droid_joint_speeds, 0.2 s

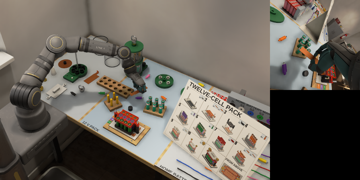R joints -16 65 -66 78 23 55 69, 490 -296 931, 0 -1 -100, -28 -96 1, 7, tips 15 25 91, 15 51 92, 5 38 53. Torso joints 565. Base. Camera -459 -913 2029, 60 40 -69, 56 -83 0

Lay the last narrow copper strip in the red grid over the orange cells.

[0.12, 0.12, -0.08, -0.17, 0.05, 0.52, 0.49, 1.00, 0.000, 0.000, 0.000, 0.000, 0.000, 0.000, 0.000, 0.000, 0.000, 0.000, 0.000, 0.000, 0.00]
